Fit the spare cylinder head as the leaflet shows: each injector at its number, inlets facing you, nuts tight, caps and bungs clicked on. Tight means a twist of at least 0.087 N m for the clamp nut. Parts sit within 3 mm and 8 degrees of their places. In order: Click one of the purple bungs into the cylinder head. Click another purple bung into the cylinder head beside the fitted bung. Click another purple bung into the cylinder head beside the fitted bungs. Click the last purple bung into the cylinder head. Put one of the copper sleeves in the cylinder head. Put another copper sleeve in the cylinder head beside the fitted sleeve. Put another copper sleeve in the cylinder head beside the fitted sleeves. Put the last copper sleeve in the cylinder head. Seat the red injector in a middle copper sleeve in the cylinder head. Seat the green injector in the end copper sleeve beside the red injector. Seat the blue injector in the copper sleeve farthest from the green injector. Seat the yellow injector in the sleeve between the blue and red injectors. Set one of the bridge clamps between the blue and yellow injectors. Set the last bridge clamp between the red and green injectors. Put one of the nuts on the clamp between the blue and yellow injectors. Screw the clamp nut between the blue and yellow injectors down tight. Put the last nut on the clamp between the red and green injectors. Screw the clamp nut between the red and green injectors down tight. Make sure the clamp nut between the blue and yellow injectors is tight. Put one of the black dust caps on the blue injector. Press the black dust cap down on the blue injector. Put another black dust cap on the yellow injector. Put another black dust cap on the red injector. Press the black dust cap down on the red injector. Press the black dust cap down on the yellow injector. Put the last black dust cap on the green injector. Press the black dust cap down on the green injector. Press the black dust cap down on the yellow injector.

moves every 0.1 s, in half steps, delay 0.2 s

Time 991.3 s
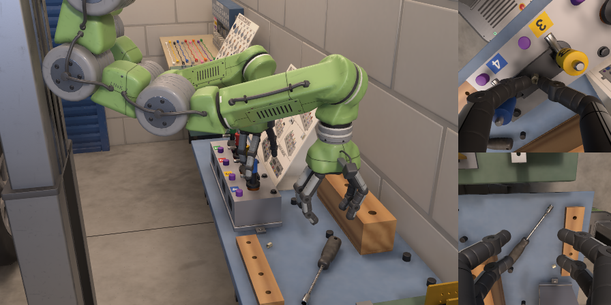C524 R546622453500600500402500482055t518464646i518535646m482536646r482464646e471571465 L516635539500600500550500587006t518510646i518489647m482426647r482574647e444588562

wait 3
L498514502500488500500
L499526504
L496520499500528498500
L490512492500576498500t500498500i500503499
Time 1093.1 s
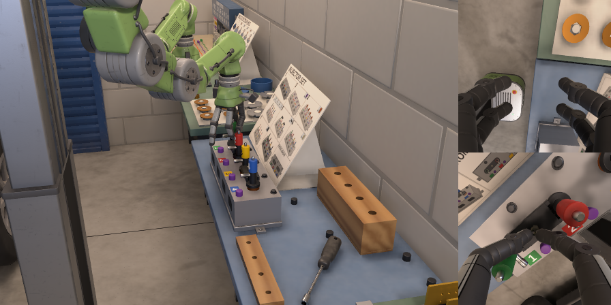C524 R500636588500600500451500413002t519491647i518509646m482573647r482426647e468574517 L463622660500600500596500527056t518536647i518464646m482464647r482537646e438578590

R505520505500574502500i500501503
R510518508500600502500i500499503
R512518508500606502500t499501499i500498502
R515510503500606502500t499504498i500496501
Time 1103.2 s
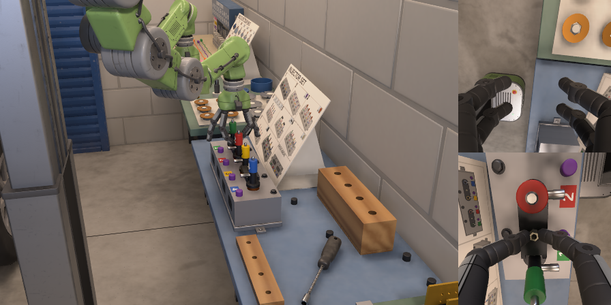C524 R503639590500600500400500492006t517489646i518511647m482573647r482426647e471574520 L463622660500600500596500527056t518536647i518464646m482464647r482537646e438578590

R512498489500598500500t502513497
R506486490500560500500t501514496i500488495
R497474497502510500500
R488476503502452500500
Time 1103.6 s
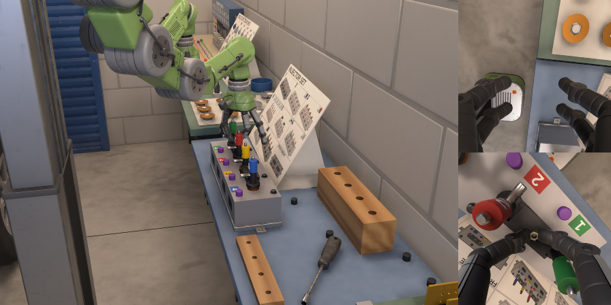C524 R507639589500600500425500566005t520490648i518511647m482573647r482426647e472575520 L463622660500600500596500527056t518536647i518464646m482464647r482537646e438578590

R483486506500404500500t498498499i500499500
R480498502500382500500i500502501
R482498502500378500500
R483500496500380500500
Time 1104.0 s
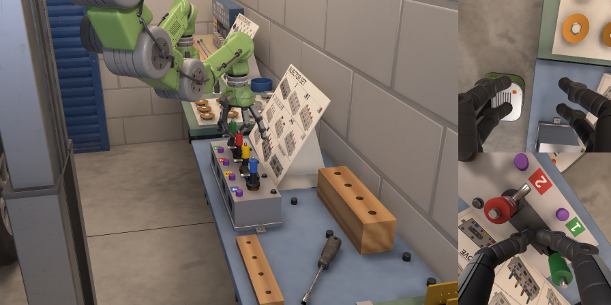C524 R504636590500600500404500527000t519493646i518508646m482573647r482426647e471574520 L463622660500600500596500527056t518536647i518464646m482464647r482537646e438578590

R484498491500380500500
R482498485500378500500
R484500485500384500500
R489514488500418500500t500501500
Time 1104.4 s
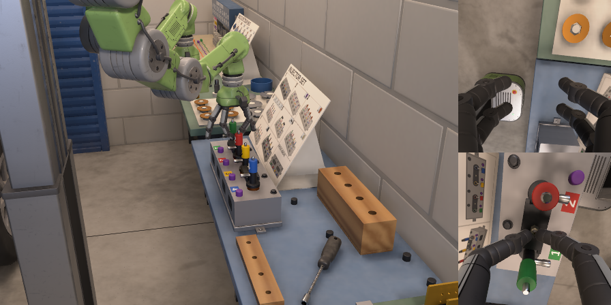C524 R501636590500600500418500442003t518490647i518509647m482573647r482426647e469574518 L463622660500600500596500527056t518536647i518464646m482464647r482537646e438578590

R494524493500464500500
R500520502500524500500
R506514507500576500500t501501500
R510504508500602500500t501503499i500496499
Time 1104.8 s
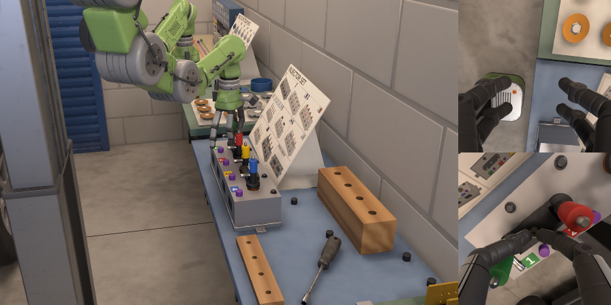C524 R499638588500600500454500411004t518490647i518511647m482573647r482426647e468575517 L463622660500600500596500527056t518536647i518464646m482464647r482537646e438578590

R511502506500606500500t502505498i500494498
R513502503502606500500t501506497i500492497
R514502499502606500500t501507497i500490497
R516502497500606500500t500508497i500489497
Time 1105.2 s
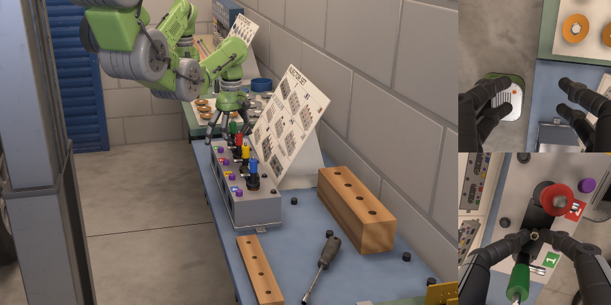C524 R501639590500600500410500455007t519489647i518512647m482573647r482426647e470574520 L463622660500600500596500527056t518536647i518464646m482464647r482537646e438578590

R515502493500606500500
R512502491500606500500
R512500489500598500500t499502500i500499500
R506486490500558500500t498503499i500499499
